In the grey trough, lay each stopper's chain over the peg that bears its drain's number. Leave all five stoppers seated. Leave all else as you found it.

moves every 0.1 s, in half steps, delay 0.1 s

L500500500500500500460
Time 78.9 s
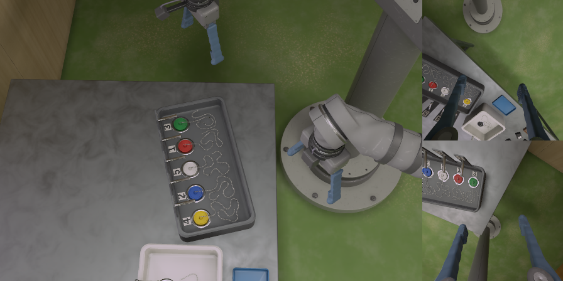C565 R493764446500600500444500583124e508711527 L557765355500600500556500417124e636716333

L489506505499500502460
L474516514498502503460
L449530526497506505460
L426542540495508508460
L409552548495508511460
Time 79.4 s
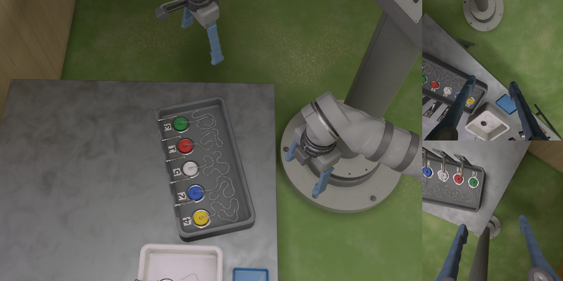C565 R493764446500600500444500583124e508711527 L549770359497600498554500416063e629719335

L400556554494510513460
L397560554494510513479
L398560557493510514500
L398560557493510514500e423556548
L396558556493510514500
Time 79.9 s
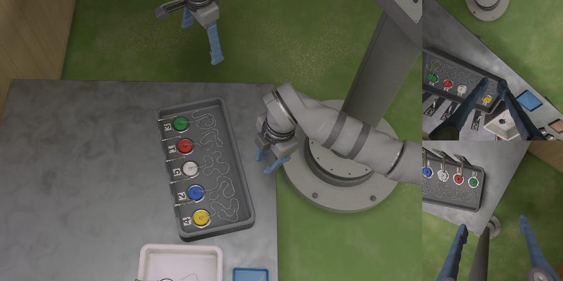C565 R493764446500600500444500583124e508711527 L527783370489599494548500412022e611728343

L396560556493510514500
L397560554493510514500
L407568551493508514500
L419576543494508513500
L443578532
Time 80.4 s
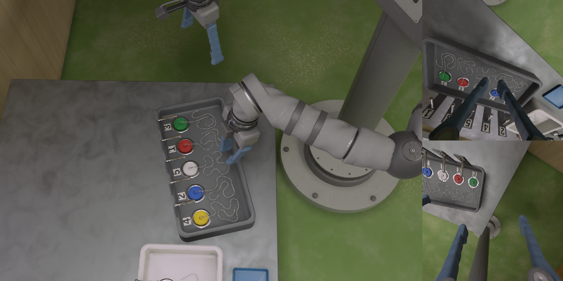C565 R493764446500600500444500583124e508711527 L508795381481598491542500409022e599737354

L467570517
L486550507
hold
hold
hold
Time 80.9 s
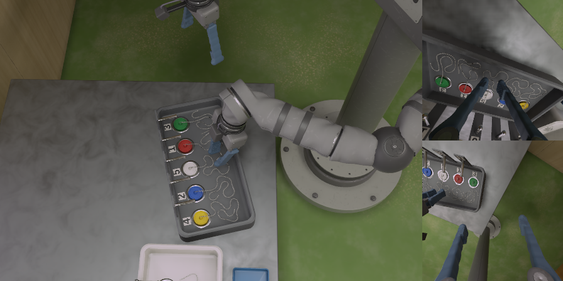C565 R493764446500600500444500583124e508711527 L502807384478597490541500409022e594745361

L500502500499500502500
L500514500
L500526500
L499534502
L499534502500500500487
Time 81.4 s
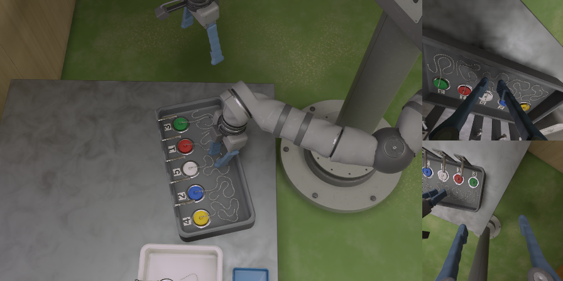C565 R493764446500600500444500583124e508711527 L502809384477597490541500409022e595746361

L499528502
L500518500
L500512500
L501510498
L501512498
L501514498
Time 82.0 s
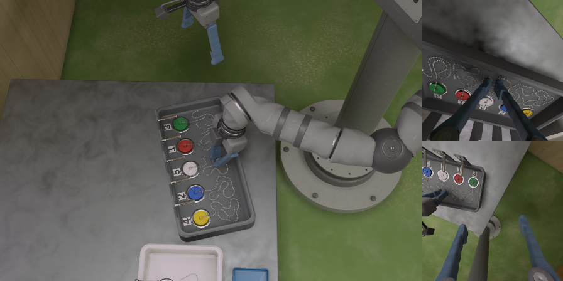C565 R494764446500600500444500583124e508711527 L502813385477597490541500409008e595749362

L501518498
L501524498
L501530498
L501534498500500500495
L501536498
L501538498
hold
L500540500
hold
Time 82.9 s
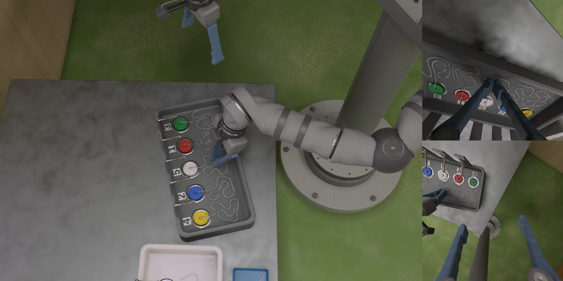C565 R494764446500600500444500583124e508711527 L502814384477597490541500409000e595749362

L500540500
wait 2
L500530500
L500516500
L500494500
L500470500
L500446500
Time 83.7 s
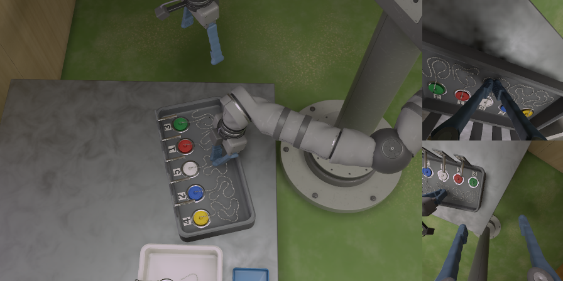C565 R493764446500600500444500583124e508711527 L502812384477597490541500409000e595749362

L500432500
L500444500
L500460500
L500476500
hold
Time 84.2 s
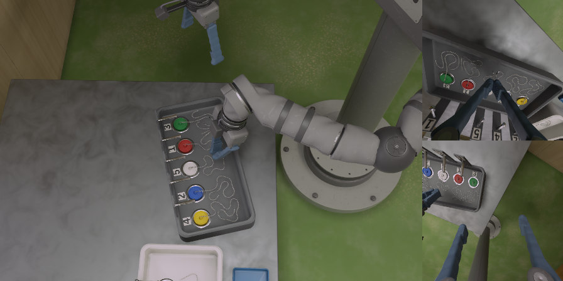C565 R493764446500600500444500583124e508711527 L502801384477597490541500409000e594743360

hold
L500500500
hold
hold
hold
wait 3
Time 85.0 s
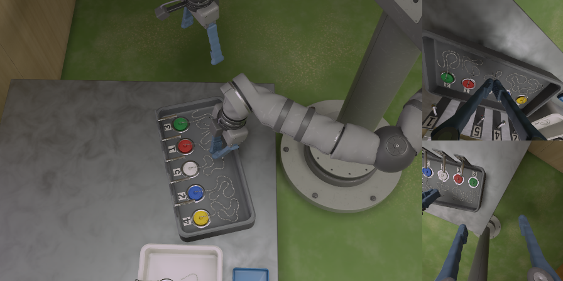C565 R493764446500600500444500583124e508711527 L502801385477597490541500409000e594743360

hold
L497484501499500502500
L496468499499500504500
L490442501497500508500
L486422500498500511500
L474408502496500514500
L462402504496500517500
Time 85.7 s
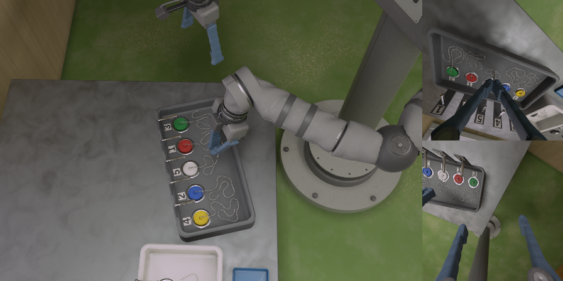C565 R493764446500600500444500583124e508711527 L500791385472595489541501409000e594737359

L446406505496500517500
L432414505496500517500
L421432503496500514500
L415452499497500512500
L408472490
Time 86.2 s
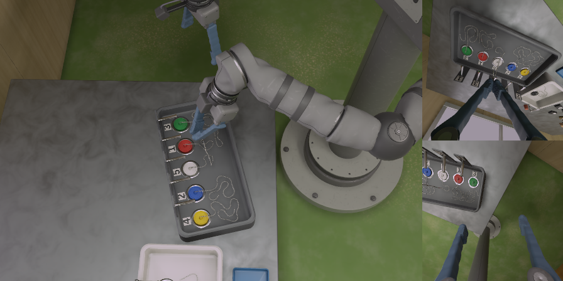C565 R493764446500600500444500583124e508711527 L486772385462591486540503409000e586729365

L412488481
L430496464
L453500448
L481500430
L502506427
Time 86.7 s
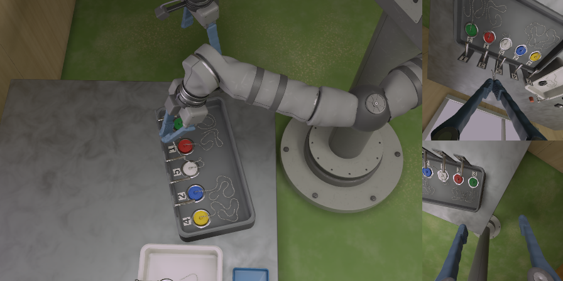C565 R493764446500600500444500583124e508711527 L472770380460591486541504409000e579726376

L520528441
L526554467
L528572490
L525576502
L518566505
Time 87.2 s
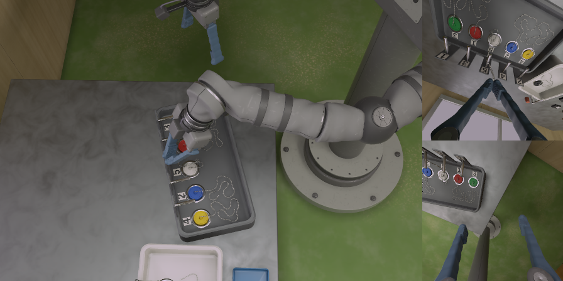C565 R493764446500600500444500583124e508711527 L475779370459590485540503409000e585733369

L509552504500500500514
L503530502
hold
hold
hold
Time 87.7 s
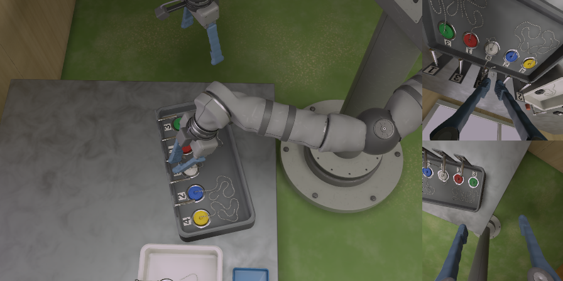C565 R493764446500600500444500583124e508711527 L477787370459590485541504409014e586737368

hold
hold
hold
hold
hold
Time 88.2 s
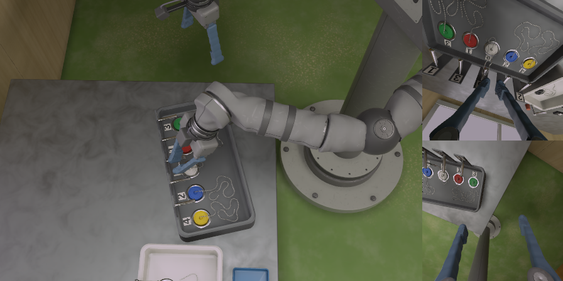C565 R493764446500600500444500583124e508711527 L477787370459590485541504409014e586737368

hold
hold
hold
hold
hold
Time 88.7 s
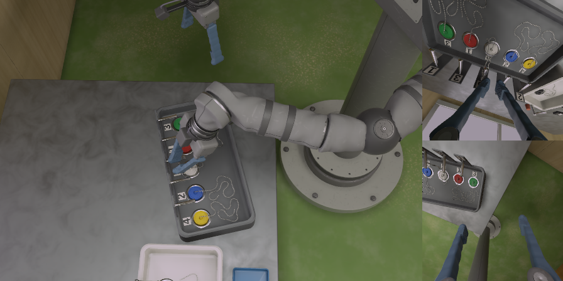C565 R493764446500600500444500583124e508711527 L477787370459590485541504409014e586737368

hold
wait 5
L519498500501498498500
L540496498499496497506
L571502494501492496500e546502444
L592512491499488494500
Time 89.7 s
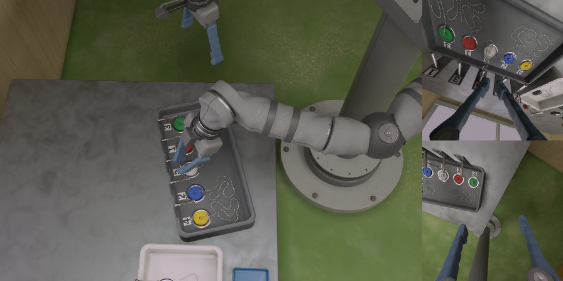C565 R493764446500600500444500583124e508711527 L481787370460590484542503409014e588737366

L603534486500486493500
L599554481500486493500
L583574480500488493500
L561582483500490493500
L538576489
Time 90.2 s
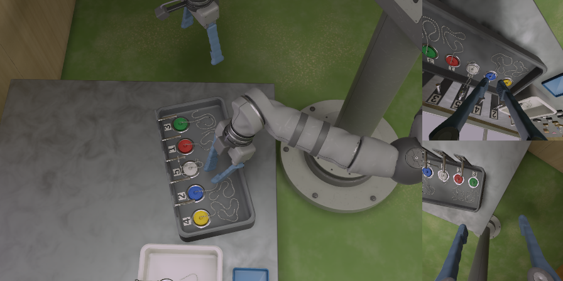C565 R493764446500600500444500583124e508711527 L502798366465592480551500414020e603743352

L518562495
L506536499
hold
L500504500
hold
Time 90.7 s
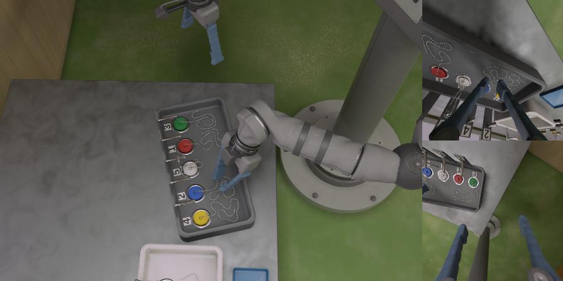C565 R493764446500600500444500583124e508711527 L504806366467592480552500415020e605747352

hold
L500512500
L499524502
L499534502
L499534502500500500489
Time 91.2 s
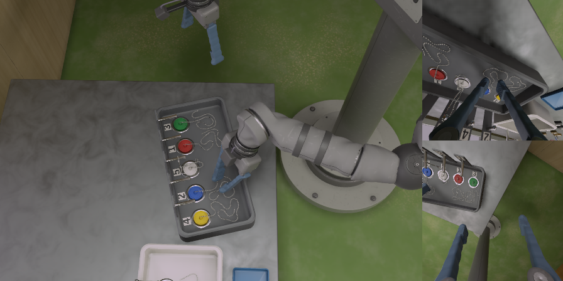C565 R493764446500600500444500583124e508711527 L504810366467592480552500415020e605749353

L499528502
L499520502
L500512500
L502512501
hold
L502514501
L502520501
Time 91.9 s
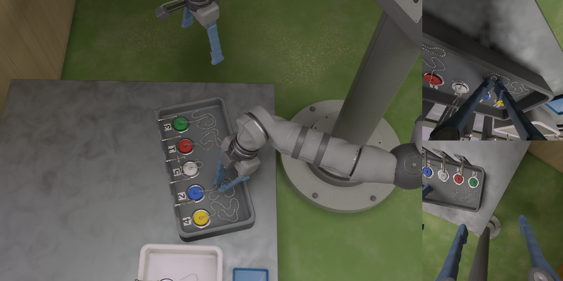C565 R494764446500600500444500583124e508711527 L504813366467592479552500415008e605751353

L502524501
L502530501
L502534501501500498495
L502536501
hold
L502538501
hold
L504538498
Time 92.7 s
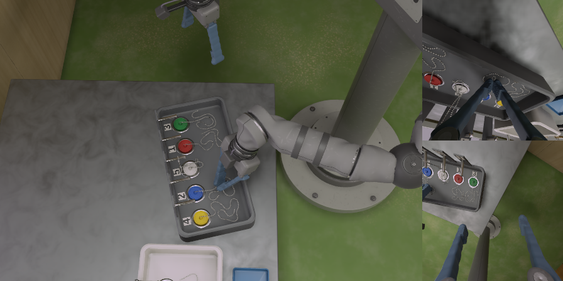C565 R494764446500600500444500583124e508711527 L504813366467592479552499415000e605751354

L504540498
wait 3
L504528498
L504514498
L504492498
L503470499500500500500
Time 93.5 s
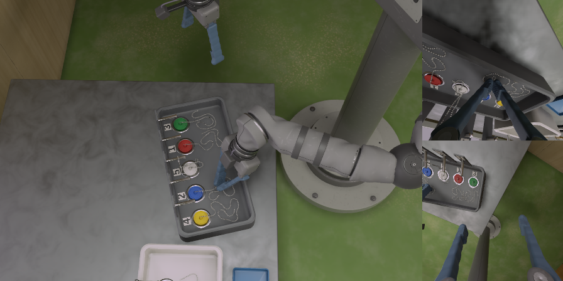C565 R494764446500600500444500583124e508711527 L504813366467592480552500415000e605751353

L501446498
L500434500
L498444499
L500464500
L500482500
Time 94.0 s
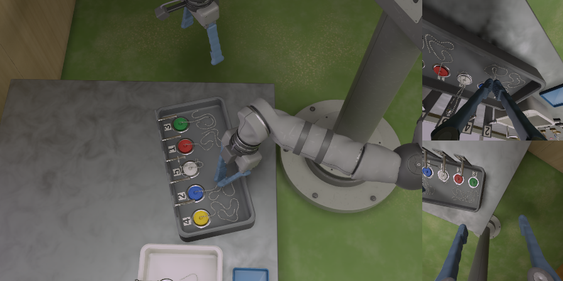C565 R493764446500600500444500583124e508711527 L504803366466592480552500414000e605746352

hold
hold
hold
L500514500500500500514
L498528499
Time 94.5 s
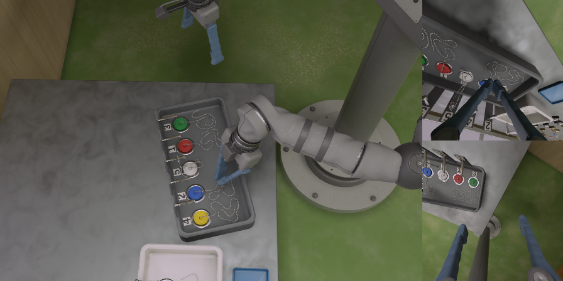C565 R493764446500600500444500583124e508711527 L504801366466592480552500415000e605745352

L499542497
L498548499
L501548498
L498542499500500500495
L499528497
